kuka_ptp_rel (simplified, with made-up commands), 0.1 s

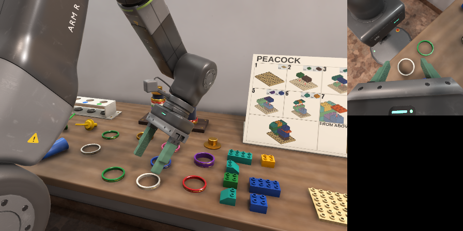R joints 12 37 97 16 79 20, 371 -70 64, -44 38 -81, 65 76 0, 76. Torso joints 371. Base. Camera -57 -248 344, 90 25 -35, 28 -96 2

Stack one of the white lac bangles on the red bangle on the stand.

PTP_REL {A1 -0.01, A2 0.37, A3 0.12, A4 0.03, A5 -0.46, A6 -0.13}
